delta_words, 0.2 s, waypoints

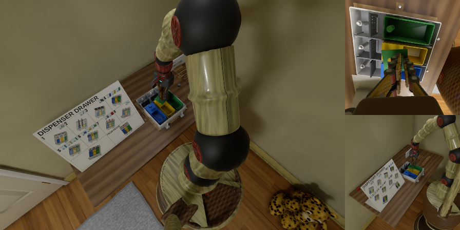R -49 724 516, -5 100 -7, 80 0 -60, 5. Base. Camera 860, 0 87 49, 100 0 0

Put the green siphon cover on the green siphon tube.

R right 29 down 7 away 38 cw 8 tipright 1 close 5 B500500500
